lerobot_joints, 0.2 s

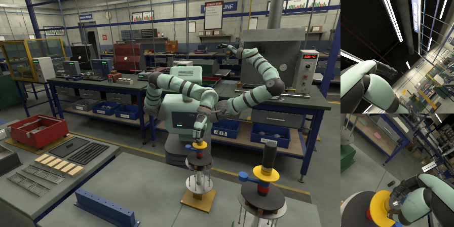R joints 154 20 -105 81 144 -101 141, 455 102 354, 0 0 -100, 89 -47 -1, 18, tips 8 24 104, 21 54 105, 6 55 105. L joints 137 81 15 115 156 -49 74, -152 210 661, -38 -78 -50, 25 43 -87, 81, tips 13 10 103, 18 -89 104, 3 -90 105. Torso joints 185. Base. Camera 1229 134 812, -90 -19 -39, -19 98 -4
{"right_j1.pos": 154.0, "right_j2.pos": 19.6, "right_j3.pos": -104.6, "right_j4.pos": 81.0, "right_j5.pos": 143.7, "right_j6.pos": -101.3, "right_j7.pos": 140.5, "right_grip.pos": 22, "right_thumb_x.pos": 7.8, "right_thumb_y.pos": 23.8, "right_thumb_z.pos": 103.7, "right_index_x.pos": 21.0, "right_index_y.pos": 53.6, "right_index_z.pos": 104.8, "right_middle_x.pos": 6.3, "right_middle_y.pos": 55.0, "right_middle_z.pos": 104.7, "left_j1.pos": 137.3, "left_j2.pos": 80.8, "left_j3.pos": 15.1, "left_j4.pos": 114.6, "left_j5.pos": 155.9, "left_j6.pos": -49.1, "left_j7.pos": 74.4, "left_grip.pos": 100, "left_thumb_x.pos": 12.8, "left_thumb_y.pos": 10.3, "left_thumb_z.pos": 103.3, "left_index_x.pos": 17.8, "left_index_y.pos": -89.0, "left_index_z.pos": 104.3, "left_middle_x.pos": 3.4, "left_middle_y.pos": -89.5, "left_middle_z.pos": 105.2, "t1.pos": 184.7, "forward.pos": 0.0, "left.pos": 0.0, "turn_left.pos": 0.0}

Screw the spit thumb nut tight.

{"right_j1.pos": 154.8, "right_j2.pos": 17.9, "right_j3.pos": -105.6, "right_j4.pos": 78.5, "right_j5.pos": 147.5, "right_j6.pos": -104.8, "right_j7.pos": 144.8, "right_grip.pos": 4, "right_thumb_x.pos": 18.8, "right_thumb_y.pos": 46.8, "right_thumb_z.pos": 94.7, "right_index_x.pos": 17.9, "right_index_y.pos": 43.9, "right_index_z.pos": 100.9, "right_middle_x.pos": 4.9, "right_middle_y.pos": 45.0, "right_middle_z.pos": 100.7, "left_j1.pos": 137.8, "left_j2.pos": 80.9, "left_j3.pos": 14.5, "left_j4.pos": 114.5, "left_j5.pos": 155.8, "left_j6.pos": -48.9, "left_j7.pos": 74.3, "left_grip.pos": 100, "left_thumb_x.pos": 12.7, "left_thumb_y.pos": 10.3, "left_thumb_z.pos": 103.3, "left_index_x.pos": 17.8, "left_index_y.pos": -89.0, "left_index_z.pos": 104.3, "left_middle_x.pos": 3.4, "left_middle_y.pos": -89.5, "left_middle_z.pos": 105.2, "t1.pos": 184.3, "forward.pos": 0.0, "left.pos": 0.0, "turn_left.pos": 0.0}
